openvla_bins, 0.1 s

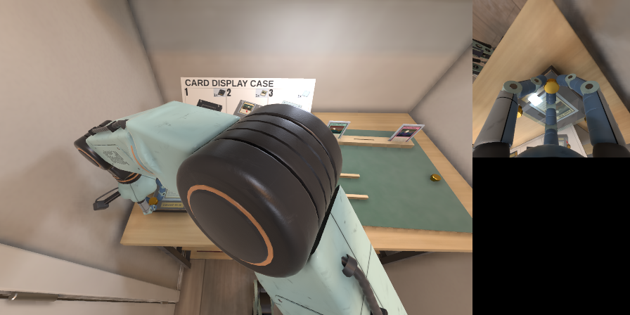R -250 131 562, 1 62 79, -27 -76 60, 21, tips 0 -17 148, 16 9 147, -17 9 147. Base. Camera 571, 0 -62 -79

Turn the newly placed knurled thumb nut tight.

128 128 128 128 102 95 48 128 126 128 129 129 128 126 129 128 128 128 128
